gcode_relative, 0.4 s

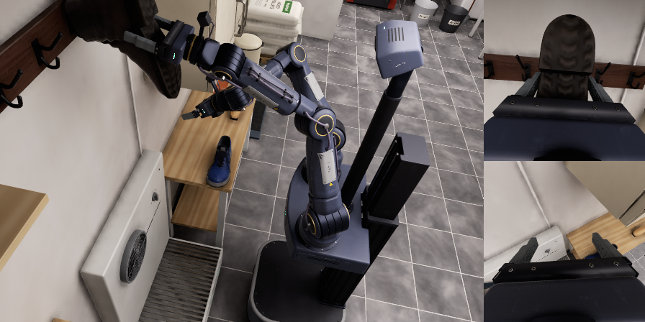R 577 -100 1169, 69 -32 -65, -43 -90 -1, 110. L 642 180 1617, 97 0 23, 0 -100 -1, 91. Camera 288 966 2073, 6 -69 -73, -98 -19 9

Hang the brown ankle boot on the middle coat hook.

T2 G91 G1 X12.8 Y0.5 Z-11.8 A-0.1 B-3.1 C0.0 S81.1
